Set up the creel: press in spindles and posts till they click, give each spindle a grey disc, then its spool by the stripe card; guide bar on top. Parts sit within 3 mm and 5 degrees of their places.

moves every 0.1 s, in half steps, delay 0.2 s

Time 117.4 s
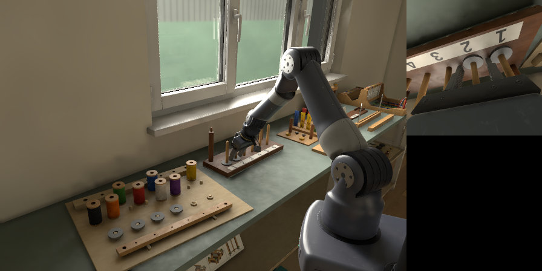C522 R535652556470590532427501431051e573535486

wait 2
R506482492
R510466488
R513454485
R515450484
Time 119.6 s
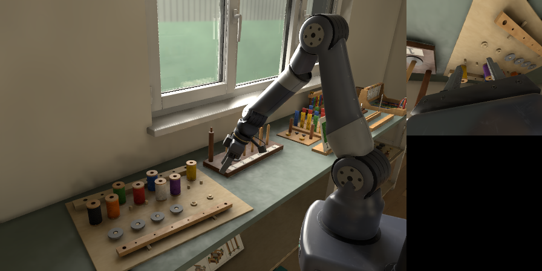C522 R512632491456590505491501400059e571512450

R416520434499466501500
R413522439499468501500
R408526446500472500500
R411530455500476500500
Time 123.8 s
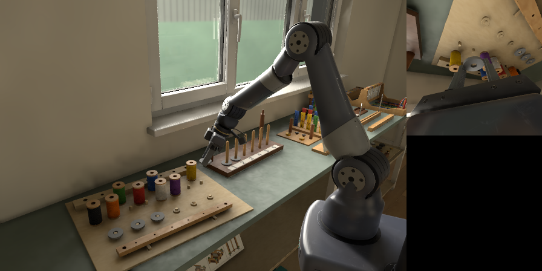C522 R503627506456590505487500401044e568516456

R565478590500534500500
R565478590500534500500
R565480590501534499500
R565482590501532499500
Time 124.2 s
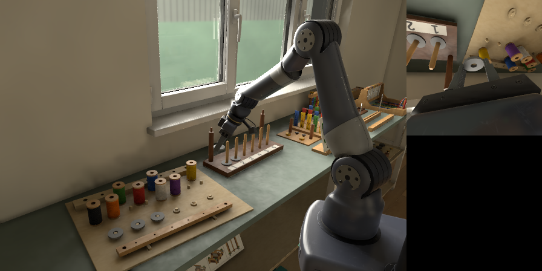C522 R517622526459590516462499408044e575515461

R566484589500532500500
R568488590500530500500
R566490589501526499500
R565494587501524499500
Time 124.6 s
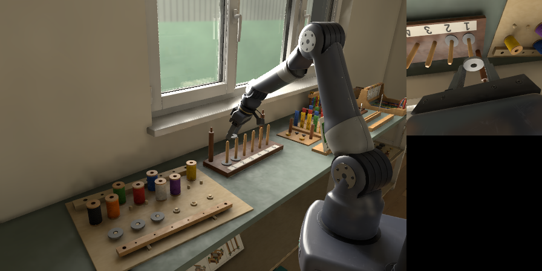C522 R532618546465590525441499419044e580517467

R560500581503522500500
R549510567501516501500
R532520544500510500500
R518526522
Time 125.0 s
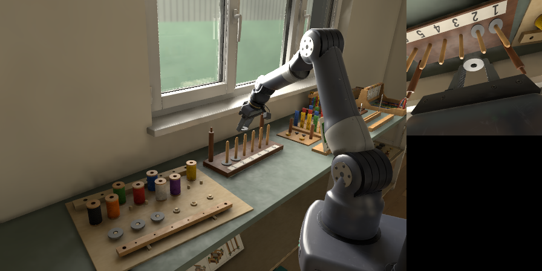C522 R545619563469590531429500430044e583522475

R505526506501502499500
R500520500
hold
R501500499
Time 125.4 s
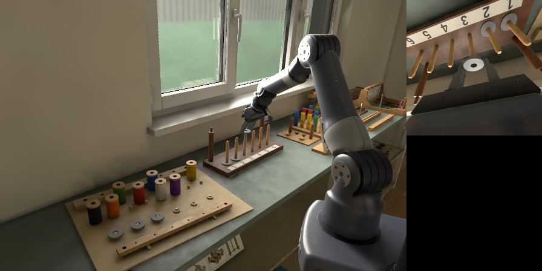C522 R547624566470590532427500431044e583525479

hold
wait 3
R497498497
hold
hold
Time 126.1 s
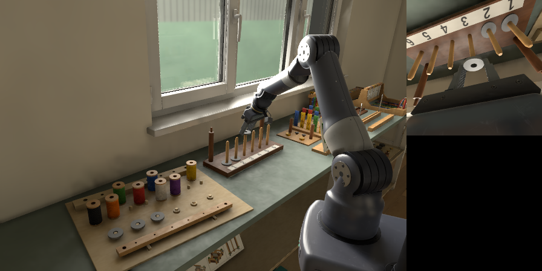C522 R547625566470590532427500431044e583525479

hold
R501508499501500501500
R501520499
R500536497
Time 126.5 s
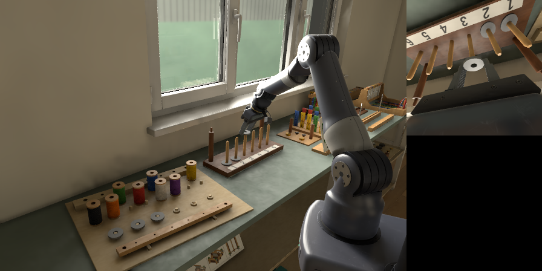C522 R546625566470590532427500431044e583526479

R500550497
R501570499
R500580500
R500576500
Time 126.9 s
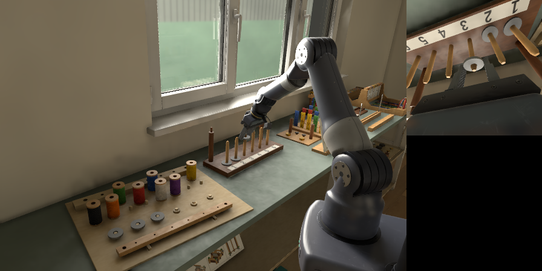C522 R546634566470590532427500431044e581530484

R501560499
R500542497
R501522499500500500510
R500510497500500500508
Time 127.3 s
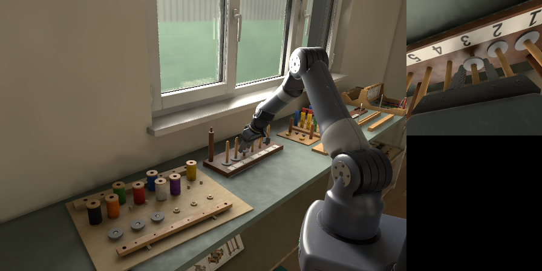C522 R547650566470590532427500431044e580537490

R500504500
hold
hold
hold
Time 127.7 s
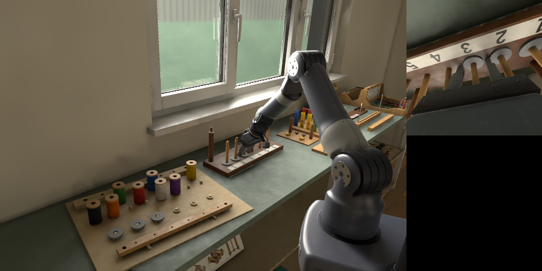C522 R546652566470590532427500431052e579538491

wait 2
R504482493
R510464488
R513454485
R515452484
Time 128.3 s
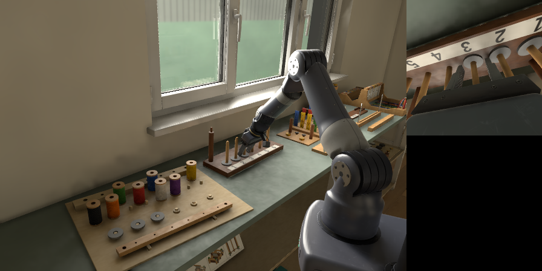C522 R547648565470590532427500431052e580535488

R513446479500498500500
R512440472500494500500
R503436453500488500500
R492434436500484500500
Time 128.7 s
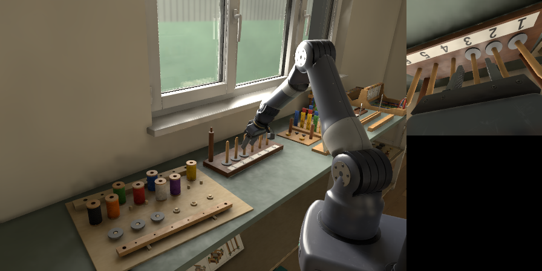C522 R550637561469590532429500430052e584527481

R476442419500480500500
R463458408500478500508
R452472405499474499500
R445482406497472500500
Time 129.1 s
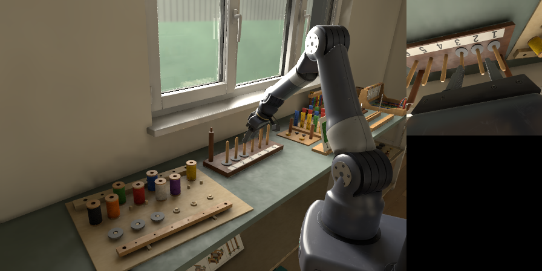C522 R545625544465589528439501421052e585516467

R441490407499472501500
R438496410500470500500
R435502410500470500500
R432506413499468501500
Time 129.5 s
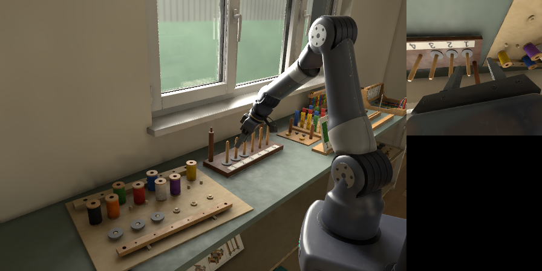C522 R533622524460590519458501409060e582512457

R432508416499468501500
R429510416499468501500
R429512418500468500500
R429516421500468500500
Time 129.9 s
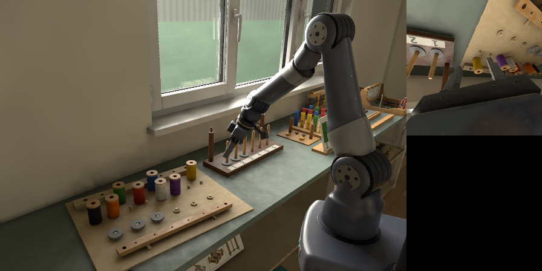C522 R517624505457590509480500402060e577511452

R425518422500466500500
R425518425499468501500
R425518425499468501500
R425520428499470501500
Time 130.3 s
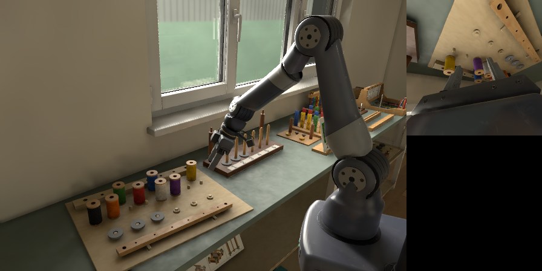C522 R501628488456590498505501400060e568513450

R423522430500472500500
R423524432500472500500
R422526434499474501500
R421528437499476501500
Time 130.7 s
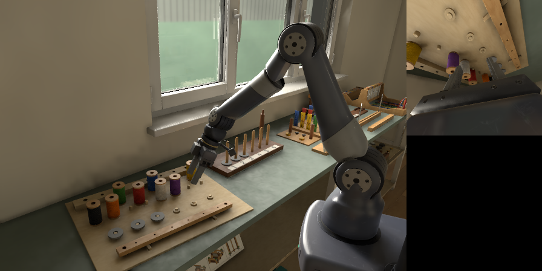C522 R483633473458590489527501404060e556518448

R420532438500478500500
R424536442500480500500
R438538454499484501500
R452538469499488501500
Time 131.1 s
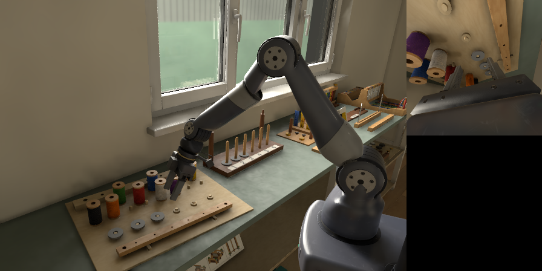C522 R466641459461590482543500410060e543527446

R474536484
R493530496
R501516501
hold
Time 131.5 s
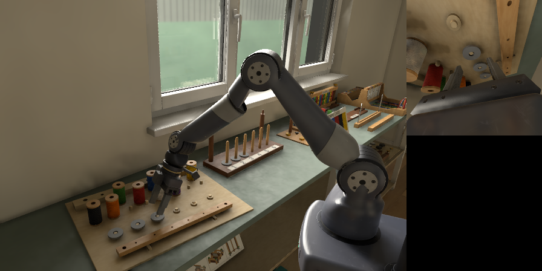C522 R459649455462590479548500412060e535534445

hold
R503498500
hold
hold
R503498500
R504498502
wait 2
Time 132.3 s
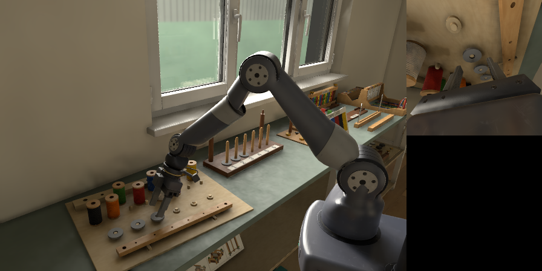C522 R459650455462590479548500412060e535534446

hold
R501512499
R501526499
R500530500
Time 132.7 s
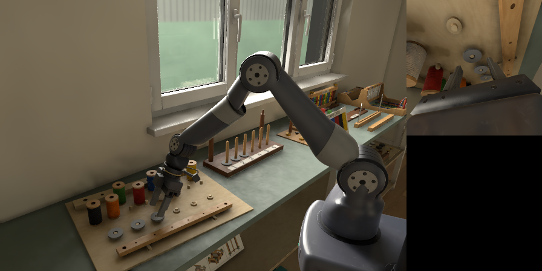C522 R459650455462590479548500412060e534535446

R501524501501500501475
R503516500
hold
R500500500
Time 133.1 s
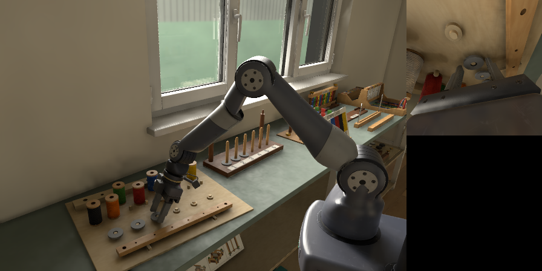C522 R459656455461590480548500412046e532538447

R500500500500500500490
R503500500500500500490
R503498500
R503486500
R501472501
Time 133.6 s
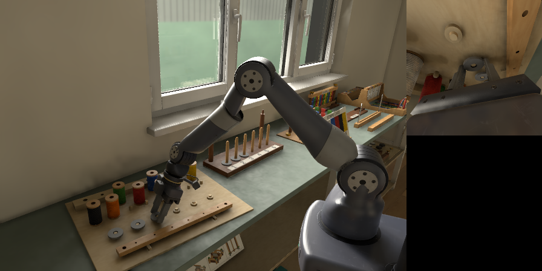C522 R459656455461590480548501412045e532538447

R510454510500504500500
R520444522500508500500
R535438544500512500500
R550444563500516500500
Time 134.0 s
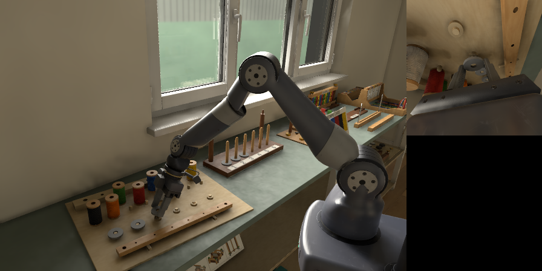C522 R461648457461590481545501411045e537532446

R561450574500520500500
R564458577499522499500
R564462580500522500500
R565466581500524500500
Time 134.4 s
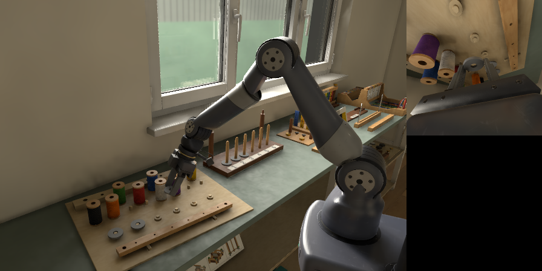C522 R473637472458590486532500405045e549524450

R565472581500526500500
R567474583501528499500
R567476583501528499500
R567476583500530500500
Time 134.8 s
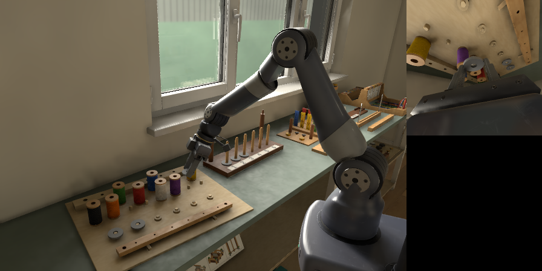C522 R488630490456590494513500401045e560519454

R568478584500530500500
R567480583500530500500
R567480583500530500500
R568482584501532499500
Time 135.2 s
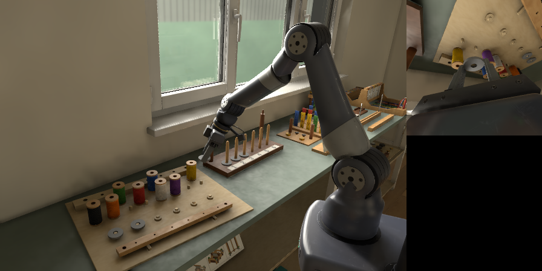C522 R502625509456590504490500400045e568516458

R568482584501532499500
R568482584501530499500
R569484583500530500500
R569486583500530500500
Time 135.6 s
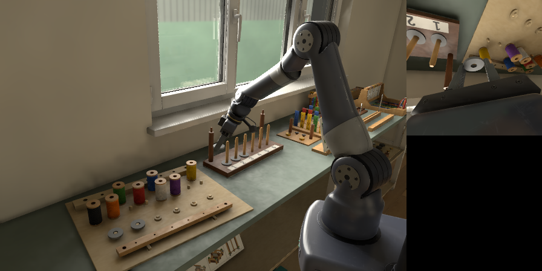C522 R517622527459590514467500405045e575516462

R571488584501528499500
R568488584501528499500
R569488586500526500500
R569492583500524500500
